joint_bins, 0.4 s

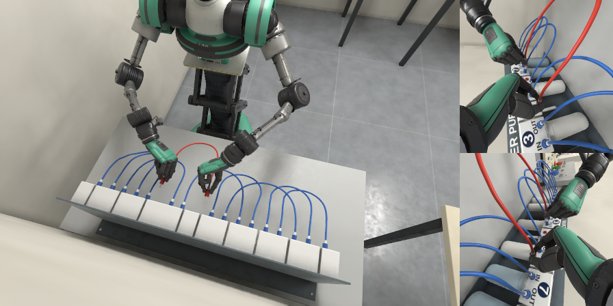R joints 54 18 -44 86 47 -56 -59, 636 3 217, 71 -4 -71, 6 100 1, 2, tips 17 35 124, 16 58 126, 7 45 62, -10 43 56, -22 42 51. L joints 49 38 -34 89 71 -57 -79, 639 166 215, 70 2 -71, -4 100 0, 2, tips 16 -35 125, 16 -57 126, 7 -45 63, -10 -43 56, -22 -42 51. Torso joints 303. Base. Camera 876 329 1022, -43 -14 -89, -26 96 -2

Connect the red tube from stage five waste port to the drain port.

144 110 127 81 147 140 95 0 128 128 128 128 128 128 128 128 128 128 128 128 128 128 128 148 105 123 83 137 126 98 0 128 128 128 128 128 128 128 128 128 128 128 128 128 128 128 128 128 128 128
